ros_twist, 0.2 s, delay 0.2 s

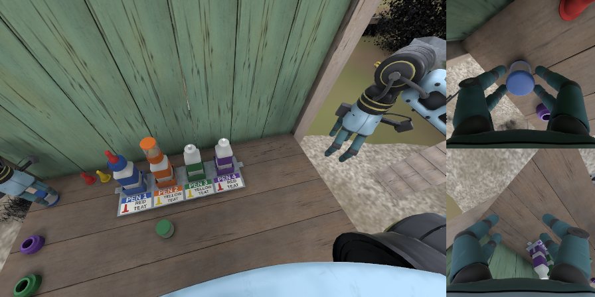R 345 -410 240, 0 0 -100, -73 68 0, 67, tips 19 -42 131, 19 42 131, -19 42 131, -19 -42 131. L 501 541 50, 0 0 -100, -49 -87 0, 44, tips 18 30 131, 19 -30 131, -19 -30 131, -19 31 131. Base. Camera 126 -17 614, 60 -15 -79, -24 -97 0

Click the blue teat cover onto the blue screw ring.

right_twist: {linear: {x: 0.000, y: 0.000, z: 0.000}, angular: {x: 0.00, y: 0.00, z: 0.00}}
right_gripper: {position: 0.068}
right_thumb: {thumb_x: 0.000, thumb_y: 0.000, thumb_z: 0.000}
right_index: {index_x: 0.000, index_y: 0.000, index_z: 0.000}
right_middle: {middle_x: 0.000, middle_y: 0.000, middle_z: 0.000}
right_ring: {ring_x: 0.000, ring_y: 0.000, ring_z: 0.000}
left_twist: {linear: {x: 0.000, y: 0.000, z: 0.000}, angular: {x: 0.00, y: 0.00, z: 0.00}}
left_gripper: {position: 0.041}
left_thumb: {thumb_x: 0.000, thumb_y: -0.019, thumb_z: 0.000}
left_index: {index_x: 0.000, index_y: 0.016, index_z: 0.000}
left_middle: {middle_x: 0.000, middle_y: 0.016, middle_z: 0.000}
left_ring: {ring_x: 0.000, ring_y: -0.017, ring_z: 0.000}
cmd_vel: {linear: {x: 0.000, y: 0.000}, angular: {z: 0.00}}
